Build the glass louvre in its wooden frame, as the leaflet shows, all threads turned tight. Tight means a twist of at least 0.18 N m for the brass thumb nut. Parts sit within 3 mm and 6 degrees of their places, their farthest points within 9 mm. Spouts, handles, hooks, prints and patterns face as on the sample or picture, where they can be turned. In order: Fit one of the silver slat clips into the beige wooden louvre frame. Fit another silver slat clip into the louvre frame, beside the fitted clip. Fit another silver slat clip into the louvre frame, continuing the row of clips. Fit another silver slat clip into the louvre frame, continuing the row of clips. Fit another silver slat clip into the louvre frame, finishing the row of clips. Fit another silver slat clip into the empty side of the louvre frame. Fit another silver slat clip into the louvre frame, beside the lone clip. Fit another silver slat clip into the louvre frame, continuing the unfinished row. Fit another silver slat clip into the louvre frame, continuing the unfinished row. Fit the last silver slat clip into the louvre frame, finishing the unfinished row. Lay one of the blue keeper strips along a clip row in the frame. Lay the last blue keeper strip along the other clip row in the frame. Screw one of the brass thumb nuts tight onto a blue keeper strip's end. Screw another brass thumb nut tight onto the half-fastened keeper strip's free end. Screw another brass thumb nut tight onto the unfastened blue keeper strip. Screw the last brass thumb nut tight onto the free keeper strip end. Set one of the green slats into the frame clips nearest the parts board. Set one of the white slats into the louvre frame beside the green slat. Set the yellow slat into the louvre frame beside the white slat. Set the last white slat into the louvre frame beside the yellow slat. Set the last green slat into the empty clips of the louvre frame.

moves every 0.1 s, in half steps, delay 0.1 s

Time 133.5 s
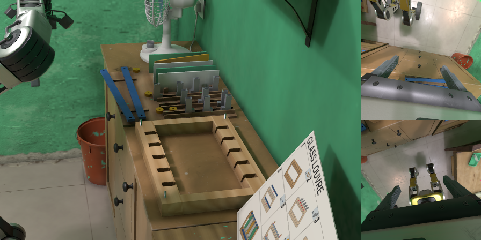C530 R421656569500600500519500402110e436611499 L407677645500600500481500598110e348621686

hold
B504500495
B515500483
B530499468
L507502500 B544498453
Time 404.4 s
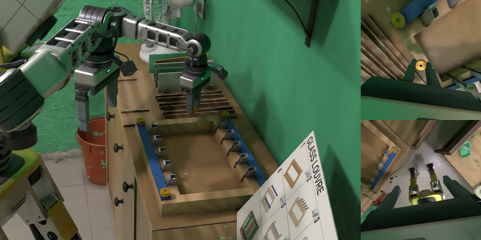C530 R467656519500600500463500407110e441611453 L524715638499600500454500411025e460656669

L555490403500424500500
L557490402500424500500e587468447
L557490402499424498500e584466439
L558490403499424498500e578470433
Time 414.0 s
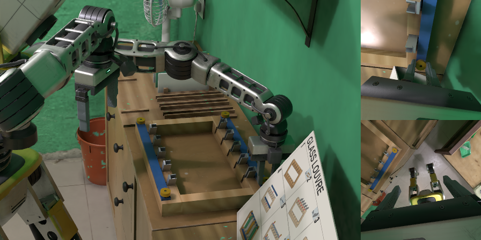C530 R467656519500600500463500407110e441611453 L571719555500600500600500504025e511652594

L500500500500610500500
L500500500501612502500
L500500500501604502500
L498500501500566500500
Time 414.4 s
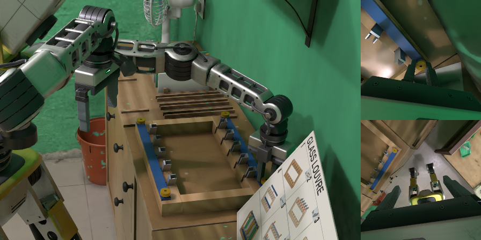C530 R467656519500600500463500407110e441611453 L571720555500600500572500431025e511653594

L498500501500526500500
hold
hold
L500500500501454502510
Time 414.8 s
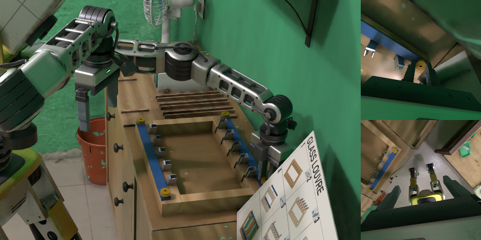C530 R467656519500600500463500407110e441611453 L571720555500600500557499418025e511653595

L498500501501408502508
L498500501500390500500
L500500500500390500500
L500500500500390500500
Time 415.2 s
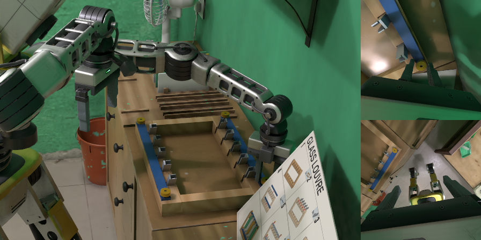C530 R467656519500600500463500407110e441611453 L570720555500600500594500466033e511653595

Re498500501 L500500500500388500500e499490496
L500500500500388500500
L500498500500404500500
L500500500500480500500
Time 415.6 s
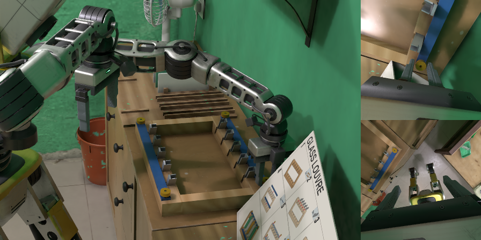C530 R467656519500600500463500407110e441611453 L570720555500600500590500544033e511652594

L500500500500560500467
L500500500500602500500
L500500500500610500500
L500500500500612500500
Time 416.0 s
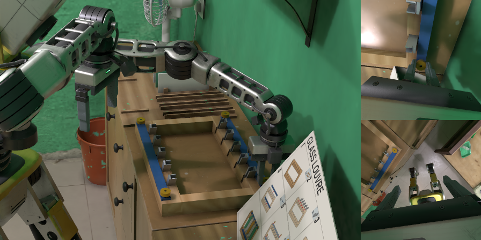C530 R467656519500600500463500407110e441611453 L571720555500600500600500505024e511652594

L500500500500612500500
L500500500500612500500
L500500500500602500500
L498500501500550500500
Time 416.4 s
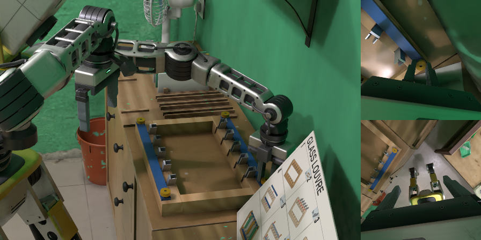C530 R467656519500600500463500407110e441611453 L571720555500600500572500431024e511653594

L498500501500496500500
L498500501500468500500
L498500501500462500500
L500500500500462500500
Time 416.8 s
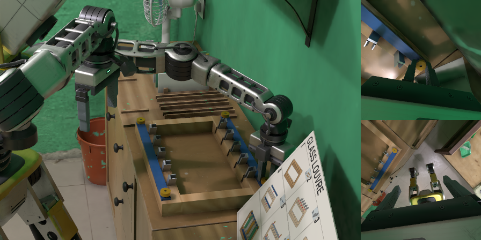C530 R467656519500600500463500407110e441611453 L571720555500600500573500431024e511653594

L500500500500458500510
L498500501500432500500
L498500501500404500500
L500500500500392500500
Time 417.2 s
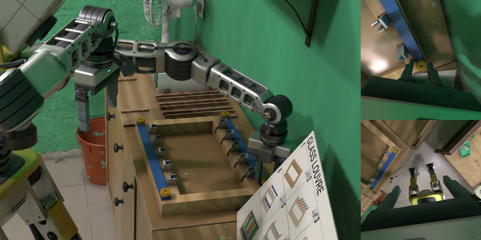C530 R467656519500600500463500407110e441611453 L570720555500600500594500467034e511653594

L502500499500390500500
L502500499500388500500
L500498500500398500500
L500498500500448500500
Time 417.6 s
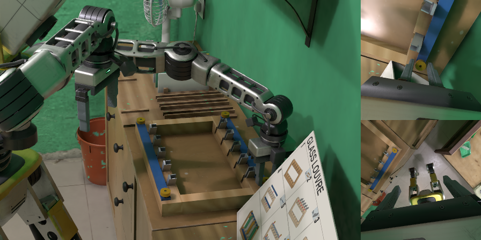C530 R467656519500600500463500407110e441611453 L571720555500600500589500545034e511653594

L500500500500504500500
L500502500500532500500
L500500500500538500500
L500500500500538500500
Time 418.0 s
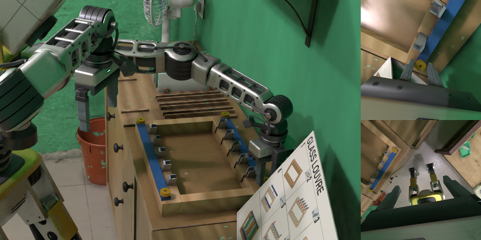C530 R467656519500600500463500407110e441611453 L571720555500600500590500544034e511652594

L500500500500542500466
L498500501500566500500
L498500501500594500500
L500500500500608500500
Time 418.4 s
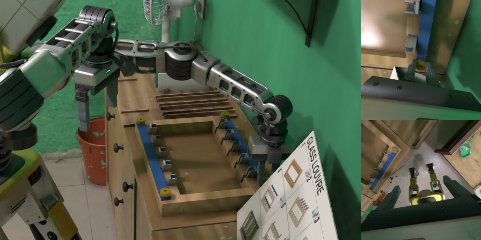C530 R467656519500600500463500407110e441611453 L571720555500600500600500504023e511653595

L500500500500610500500
Re500502500 L500500500500610500500e501496497
L500500500500596500500
L498500501500522500500
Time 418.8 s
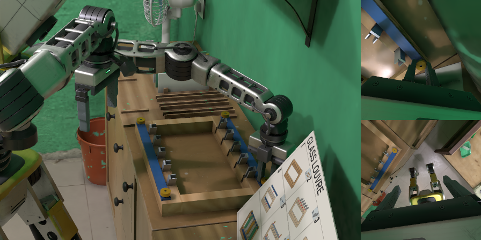C530 R467656519500600500463500407110e441611453 L571720555500600500573500432023e511653594

L498500501500440500510
L498500501500398500500
L500498500500388500500
L502498499500388500500
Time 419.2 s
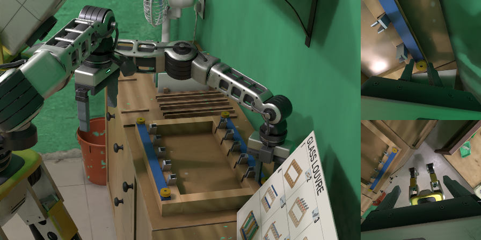C530 R467656519500600500463500407110e441611453 L570720555500600500594500466033e511652595

L502500499500388500500
L500500500500390500500
L498500501500404500500
L499500498500478500500
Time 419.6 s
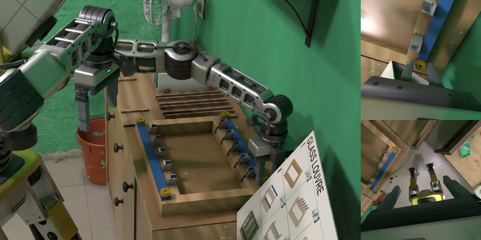C530 R467656519500600500463500407110e441611453 L571719555500600500590500544033e511652594

L500500500500560500466
L500502500500604500500
L500502500500612500500
L500502500500612500500
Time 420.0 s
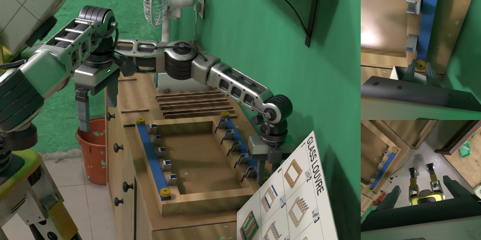C530 R467656519500600500463500407110e441611453 L571719555501600500600499504025e511652594

L500502500501610502500
L500502500501610502500
L498500501500602500500
L498500501500552500500
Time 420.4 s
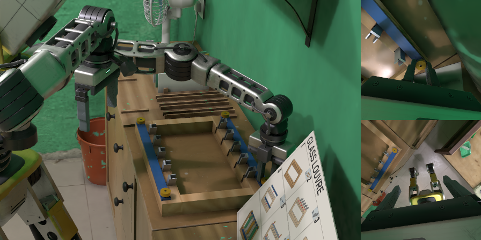C530 R467656519500600500463500407110e441611453 L571719555501600500573500431025e511653594

L498500501501496502500
L500500500501468502500
L500500500500462500500
L498500501500462500500
